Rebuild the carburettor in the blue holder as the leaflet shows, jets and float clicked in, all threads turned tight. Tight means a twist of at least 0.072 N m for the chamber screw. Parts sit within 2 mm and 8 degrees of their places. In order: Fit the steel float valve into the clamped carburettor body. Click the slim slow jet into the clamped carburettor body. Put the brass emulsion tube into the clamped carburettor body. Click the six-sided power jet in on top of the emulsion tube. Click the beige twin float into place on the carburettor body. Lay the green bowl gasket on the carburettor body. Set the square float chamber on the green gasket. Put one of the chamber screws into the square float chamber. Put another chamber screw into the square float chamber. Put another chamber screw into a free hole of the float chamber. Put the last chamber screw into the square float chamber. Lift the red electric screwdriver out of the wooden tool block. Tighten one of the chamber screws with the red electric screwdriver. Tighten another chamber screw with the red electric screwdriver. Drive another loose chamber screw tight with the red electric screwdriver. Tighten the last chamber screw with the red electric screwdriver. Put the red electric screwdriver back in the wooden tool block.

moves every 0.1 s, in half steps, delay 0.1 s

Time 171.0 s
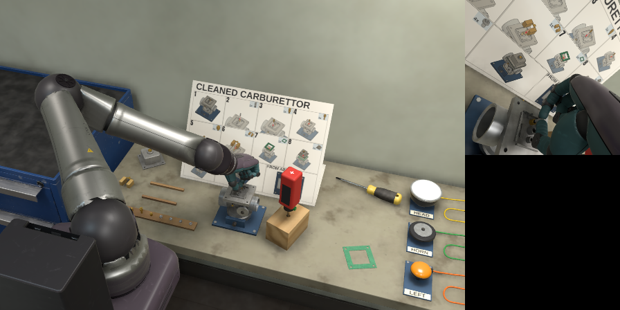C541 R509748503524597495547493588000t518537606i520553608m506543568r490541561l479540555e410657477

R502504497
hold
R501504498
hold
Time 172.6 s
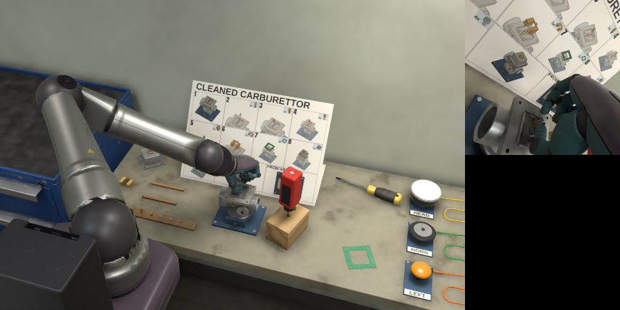C541 R510749503524597495547493588008t517530607i519562608m506543572r490541563l479540556e410658477

Rm500500502
Rr499500502
R495490496t500498500l500499501
R487476498502498501500t500499500r500499501e485484489
R457478498502496504500t500500501r500499501
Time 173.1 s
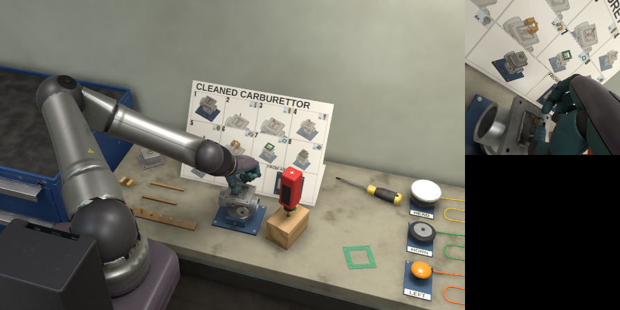C541 R509749502524597495547493588010t518527606i518562608m506543574r490541565l478540559e410657476

R422494498503494507500t500505500l501500501
R390516499503492510500e428490456
R371530501505490511500e414500448
R364538500505490511500e413506442
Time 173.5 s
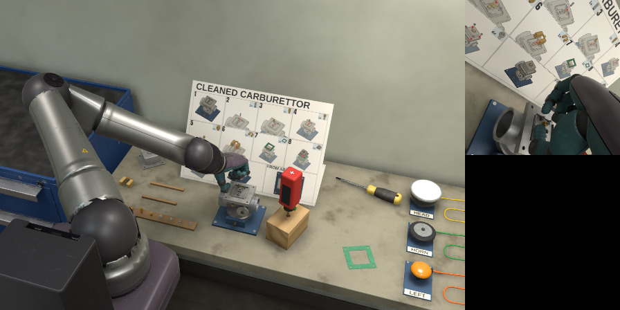C541 R497748503520598498544493590006t518531606i518562608m506543574r490540566l479539559e400655470

R362542499503490512500e414506438
R362544499503490512500e421506435
R362544499502490514500e427506434
R361544501502490514500e430506432
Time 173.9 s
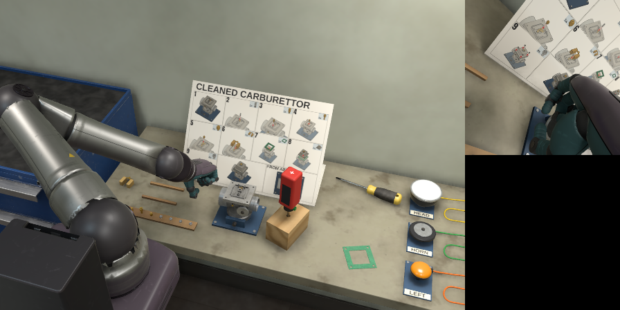C541 R477754503515599500540494592006t518532606i518562608m506543574r490540566l479539560e390656463

R361546501502490514500
R361546501503490512500
R364546500503490512500
R374542500502492511500e454510437
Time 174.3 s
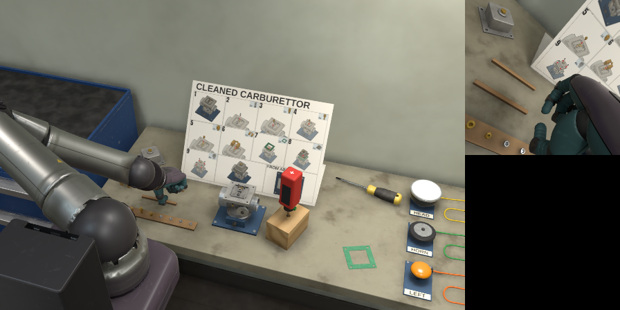C541 R455761504508600502535495593006t518532606i518562608m506543574r490540566l479539560e379657452

R387538499502492511500
R420528499501494508500
R455514497
hold
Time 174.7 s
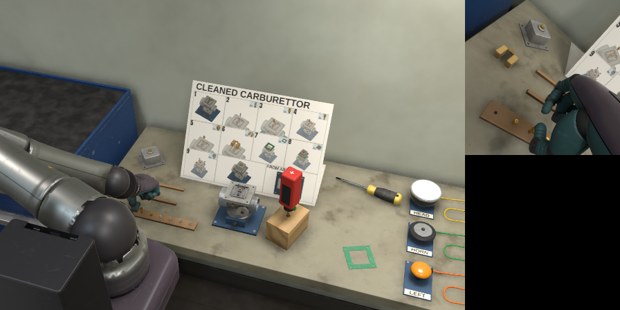C541 R434768504502600504531496595006t518532606i518562608m506543574r490540566l479539560e372659442

R496500499
hold
hold
R493512500
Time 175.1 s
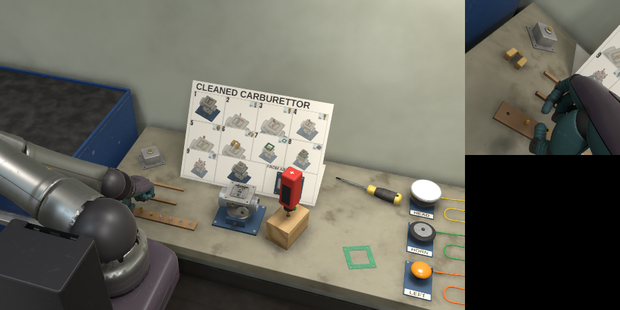C541 R433769504501600504531496595006t518532606i518562608m506543574r490540566l479539560e372659442

R486524499
R484530501
R490526500
hold
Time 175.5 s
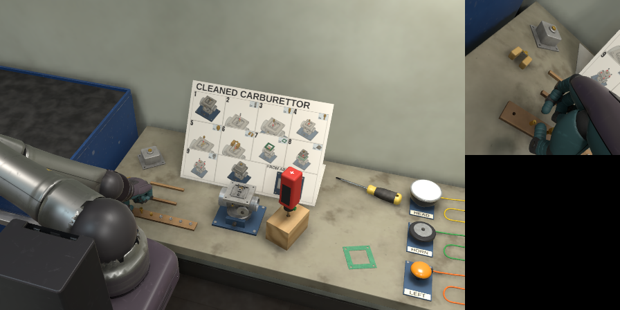C541 R431772505501600504531496595006t518532606i518562608m506543574r490540566l479539560e371662441

R500506497
hold
hold
hold
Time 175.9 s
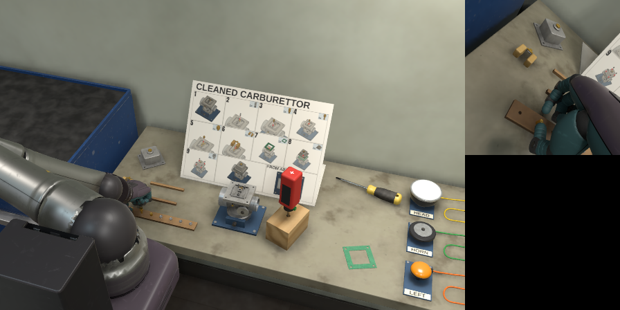C541 R430774505501600504531496595006t518532606i518562608m506543574r490540566l479539560e370663441

Rt500503500i501495500
hold
Rt500503500i501495500
Rt500503500i500495500
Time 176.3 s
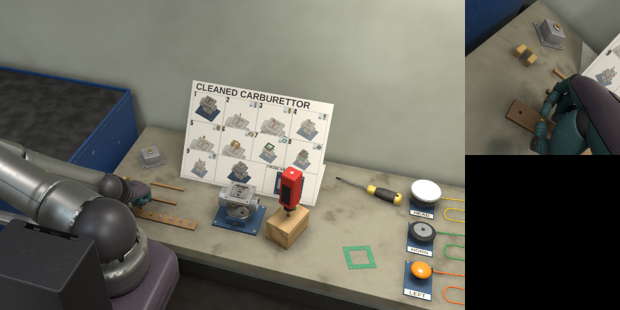C541 R430774505501600504531496595001t518535606i519557608m506543574r490540566l479539560e370663441

Ri500495500
Rt500502500i500495499
Rt500499499i500499498
Rt500500498i500499498m500500498r500501498l500500498
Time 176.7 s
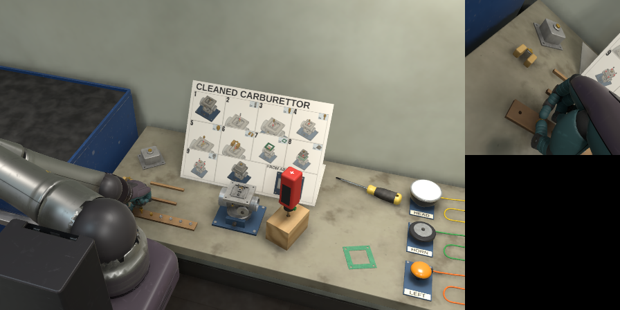C541 R430774505501600504531496595000t518536607i519553608m506543574r490540566l479539560e370663441

R501496498t500502499i500497499m500500497r500500497
R504482498m500500497r500500497l500500497
R510462497m500500497r500500497
R532440496t500503499l500501498e519446511
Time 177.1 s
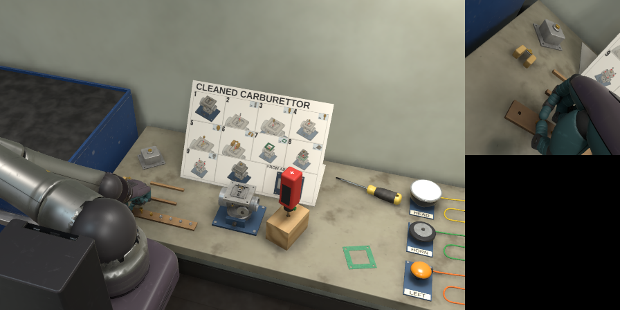C541 R431772505501600504531496595000t518536606i519552608m507543570r490540563l479540556e371661441

R560426492i500497499r500501498e531438525
R591422490e544444542
R613426488m500501499e557452558
R624432486i501497498e562462567
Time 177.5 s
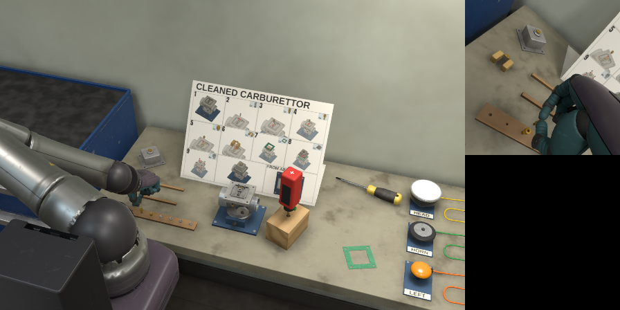C541 R442760504501600504531496595000t517536606i519552608m507544569r490541561l478540555e377652447

R629438485e572468574
R633442483e580476577
R636448483e589480579
R636450483e597484578
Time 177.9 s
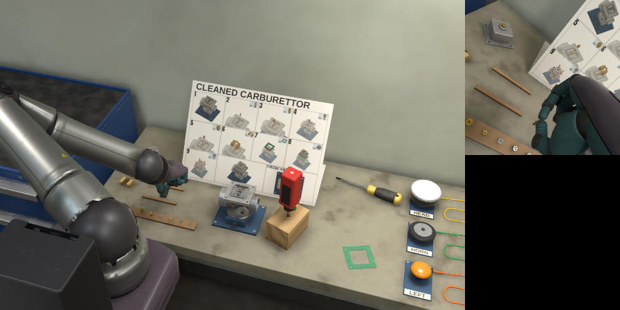C541 R463750502501600504531496595000t517536606i520552608m507544568r490541561l478540555e389647459

R638454484e604488575
R638456484e609492571
R639460485e614498568
R641468483e617504563
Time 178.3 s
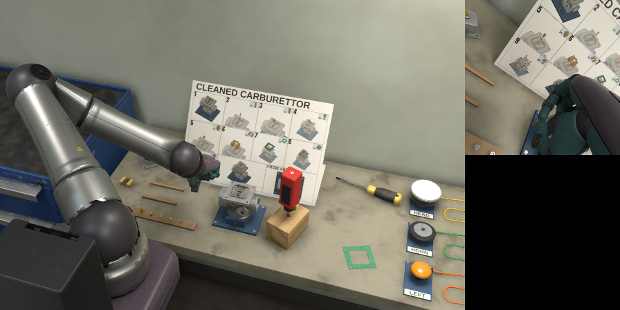C541 R485744500501600504531496595000t517536606i520552608m507544568r490541561l478540555e406646471

R636480483e619514557
R613502483e604524548
R585520488e583534538
R549524491
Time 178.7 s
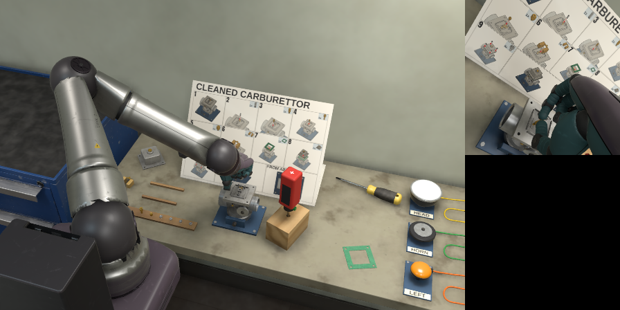C541 R504742497501600504531496595000t517536606i520552608m507544568r490541561l478540555e423649479

hold
hold
hold
R501500498500500500500
hold
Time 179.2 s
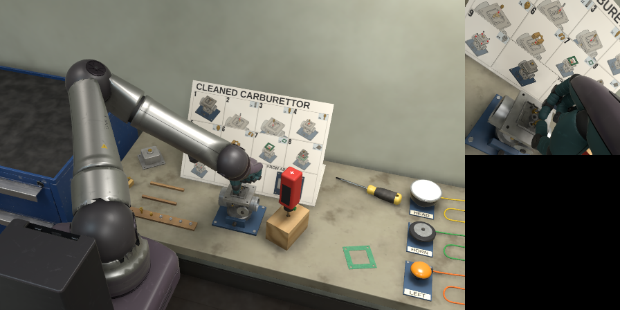C541 R507745497501600504530496595000t517536606i520552608m507544568r490541561l478540555e426651481

hold
R501498498
R500500500501500496500
R499504502501500486500
R497506500500502483500
R498508499499502484500
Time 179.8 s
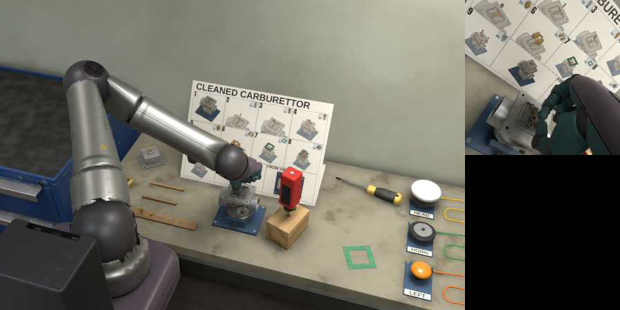C541 R507745498506600504530494595000t517536606i520552608m507544568r490541561l478540555e423652480

R500506497
R501506498500500497500
hold
R501502498
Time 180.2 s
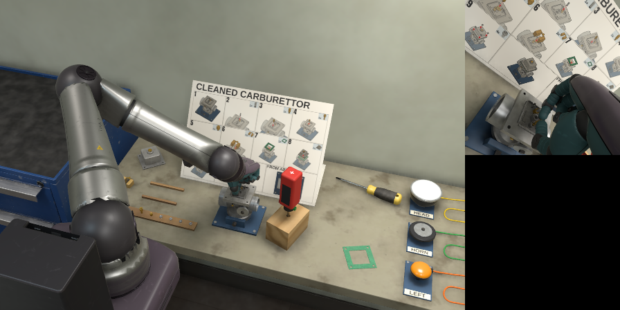C541 R507746497510599503531494595000t517536606i520552608m507544568r490541561l478540555e421654480

R501502498
R501504498
hold
R501504498
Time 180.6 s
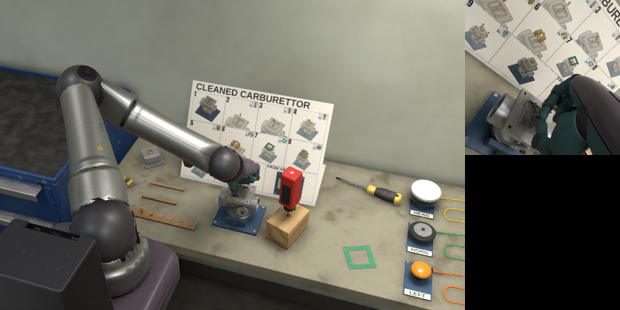C541 R507747498510599503531494595000t517536606i520552608m507544568r490541561l478540555e421654480

hold
R502504497
hold
hold
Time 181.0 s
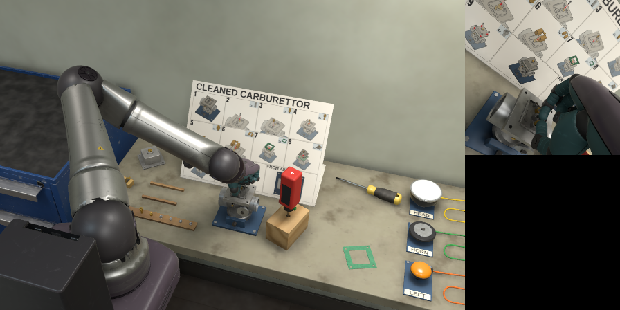C541 R507747497510599503531494595000t517535606i520552608m507544568r490541561l478540555e422655480

R501500498
hold
hold
R501502498
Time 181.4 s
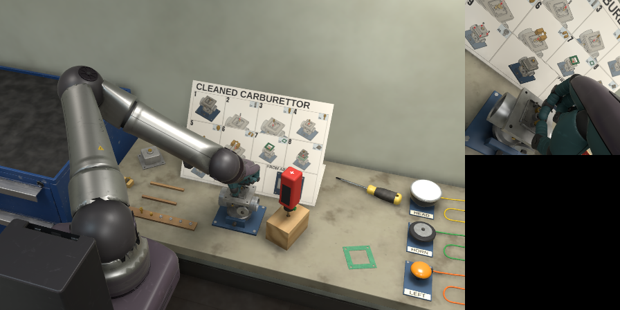C541 R507747498510599503531494595000t517535606i520552608m507544568r490541561l478540555e422655480

R501506498
R501510498
R501512498
R501512498t502504499
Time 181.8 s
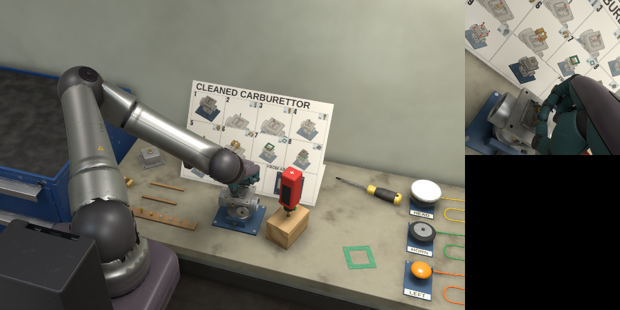C541 R507748498510599503531494595000t517535606i520552608m507544568r490541561l478540555e422655480

R502510497i500497498m500500499r500501499l501500499
Rr500501498
Rt501506498m500500498l500500498
Rm500500498r500501498
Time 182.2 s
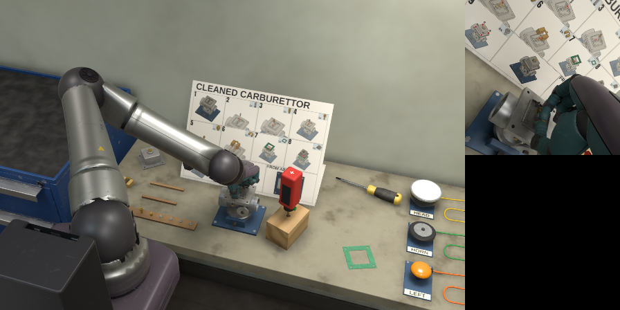C541 R507749498510599504530493595000t518535607i519551607m507544567r490542560l479541554e422656481

Rm500500498
Rt501507497i501496498
R502508497t501510495i501493496
Rt501511495
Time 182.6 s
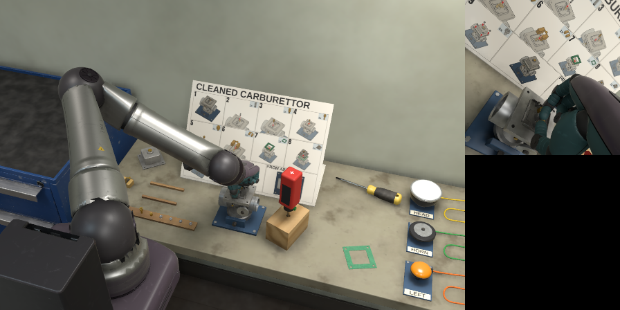C541 R507749498510599504530493595000t518535607i519552607m507544565r490542558l478540553e422656481

R502510497i501492496l500501499
R502512497t502512494m500500499r500500499
Rt501513494i500491495e498516503
Rt502512495i497491494m500501499r500500499l501500499
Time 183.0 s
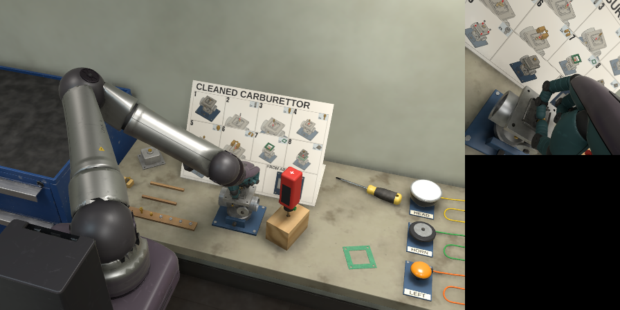C541 R507749497510599504531493595000t517536605i524551607m507544564r490542557l478541552e422656481

hold
hold
hold
Rt504512495m500500499r499501499
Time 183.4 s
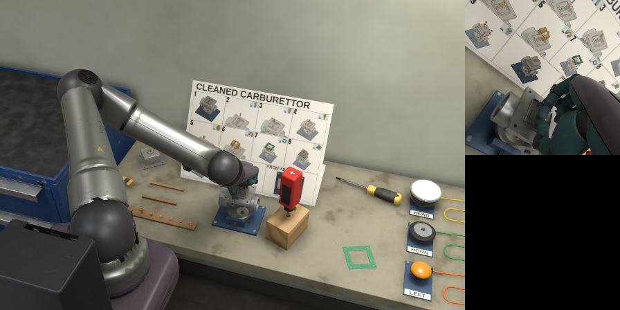C541 R506749498510599504530493595000t516536606i520552608m507545564r490542557l479541551e421657481

hold
R507510497t505515493i502487490
R507512497t505516492i502486489l500501499
R507514497
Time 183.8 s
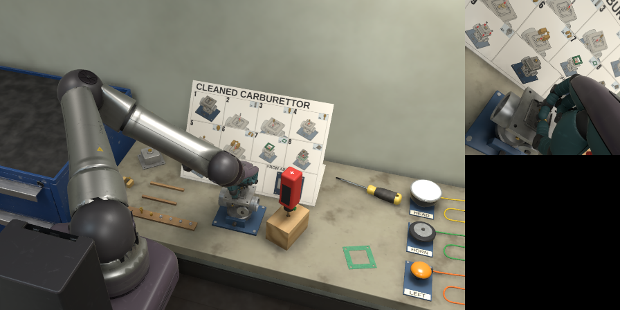C541 R506749498510599504530493595000t516536606i520552609m507545563r490543556l478542551e421657481

R507516497
R507518497t503516492
hold
hold
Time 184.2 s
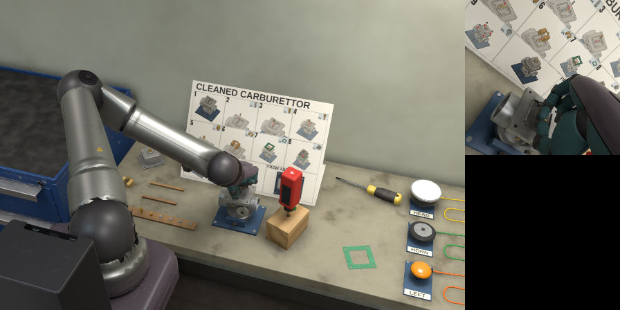C541 R506749498510599505530492595000t516536606i520552608m507545563r490543556l478542551e421657481

hold
R507518497
R507520497t504518490i503485488
R507522497i503484488
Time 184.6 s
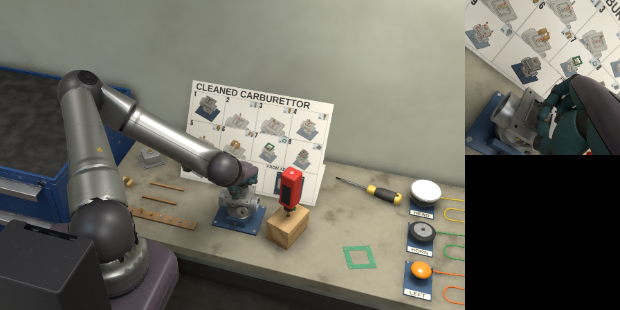C541 R506749498510599505530492595000t515536606i520552608m507545563r490543556l478542551e421657481

R508524496
hold
hold
hold
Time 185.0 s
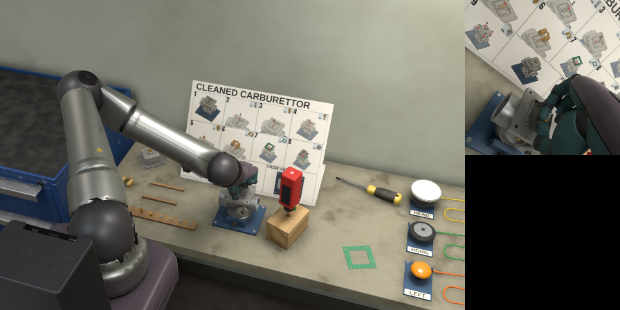C541 R506749498511599505529492595000t515535605i520551608m507545563r490543556l478542551e421658481

hold
R508526496
R508528496
R508530496
R510530497
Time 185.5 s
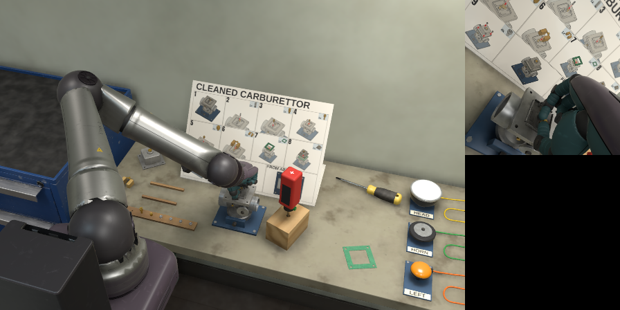C541 R506750498511599506529491595000t515535605i520551608m507545563r490543556l478542551e421658481

hold
R510530497
hold
hold
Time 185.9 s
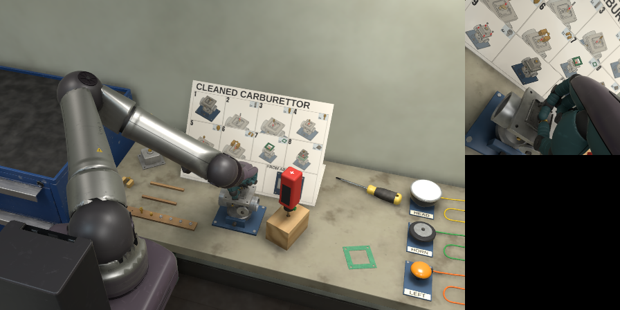C541 R506750498511599506529491595000t515535605i520551608m507545563r490543556l478542551e422658481

R510528497i503485489
R510514497t502509496i501493495
R508498499t500499500i500501500
R504484498t500497500i500503500
R497472498t500495502i499505501e484472488
R464478499t501492500i499513501m500499503r500498502l500498502e461474479
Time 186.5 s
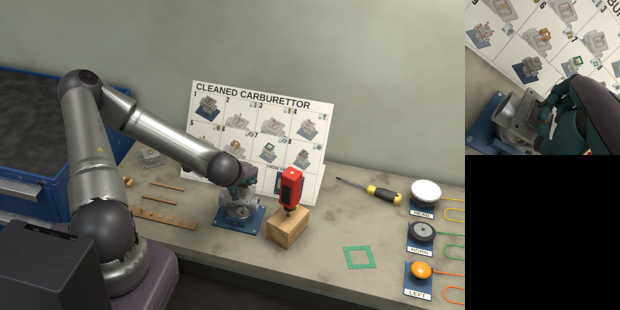C541 R506749498510599504530493595001t514533606i520553607m507545563r490543556l478542551e421655480

R426494500499500504500t502495501i499510500m500499506r500499503l500499503e432482471
R394516503t503500500i499506500m500500506r500498507l501498506e417490462
R380528505501500506500t502503500m500500506l500500504e404496455
R378536505m500499505r500500502l500500502e402500448
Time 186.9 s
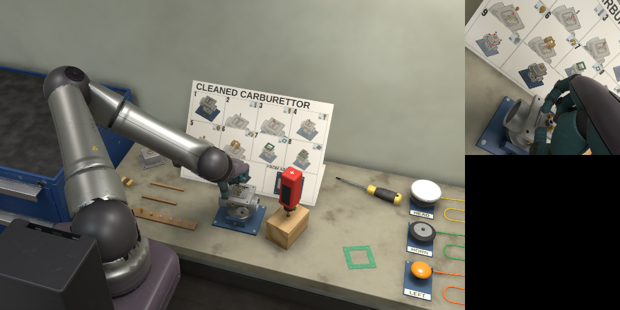C541 R495748498509600503530494595010t517529607i518564608m507544569r490541561l478540555e409653475

R376540504501500506500m499499504r500500502l500500502e404504445
R376542504e406504439
R376542504501500506500m500500501r500500502e413506437
R375544506499500504500r500500502l501500501e418506433
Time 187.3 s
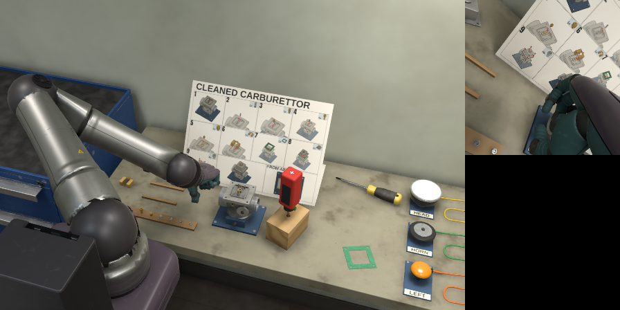C541 R475754500506600504530494595008t517530606i518564608m506543574r490541564l478540558e394653466

R376544504499500504500e420504430
R378544505499498504500r500499501e427508430
R380542505501498506500l500499501e436512431
R390538505e444508437
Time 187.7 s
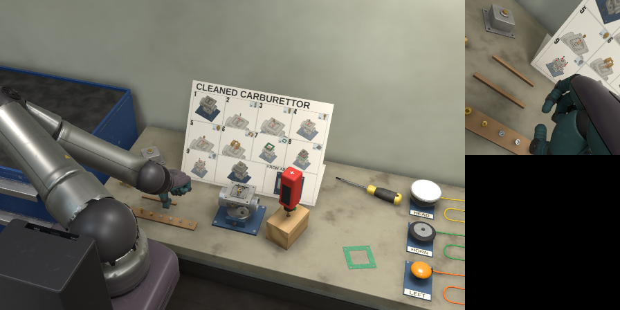C541 R455761501504600504530495595008t517531606i518564608m506543574r490540566l479540559e382655455

R409532503e457508447
R440522501500500503500e471504464
Rl501500500e484504481
hold
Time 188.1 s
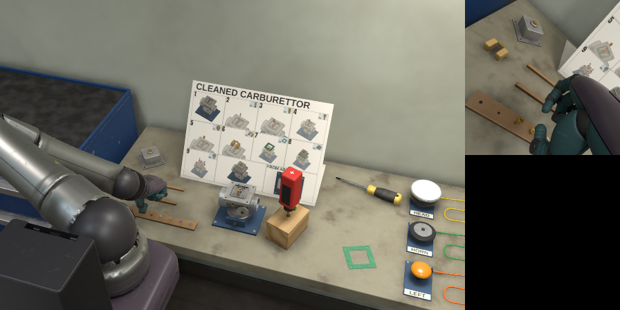C541 R441766502502600504530495595008t517531606i518564608m506543574r490540566l478539559e376656448

hold
hold
R493510500
R484522501
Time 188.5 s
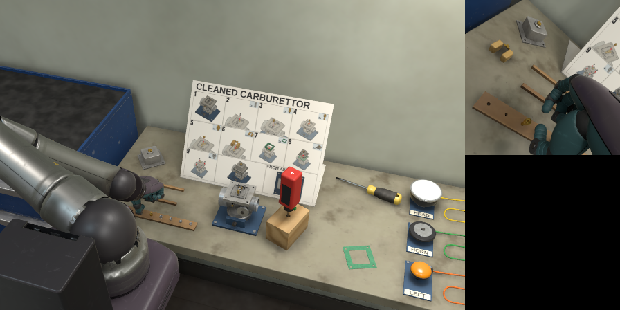C541 R440767502502600504530496595008t517531606i518564608m506543574r490540566l479539559e376656448

R483528500
R489524502
R496516499
hold
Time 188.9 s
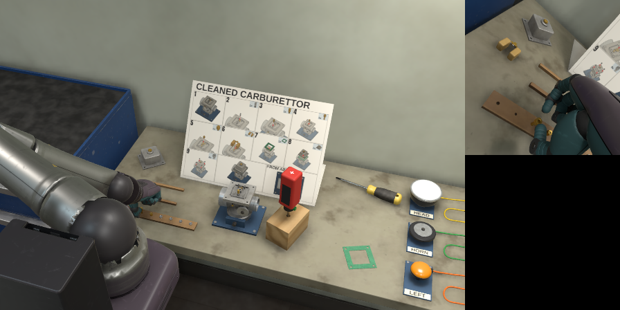C541 R438771502502600504530496595008t517531606i518564608m506543574r490540566l479539559e375659447

hold
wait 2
Rt500505500i500495500
hold
Ri500495500
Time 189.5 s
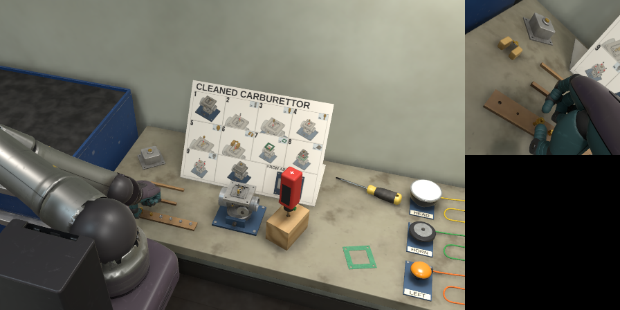C541 R438772502502600504530496595004t517533606i518561608m506543574r490540566l479539559e375660447

Ri501494500
Rt500501500
Rt500497500
Rt500500499i500498498
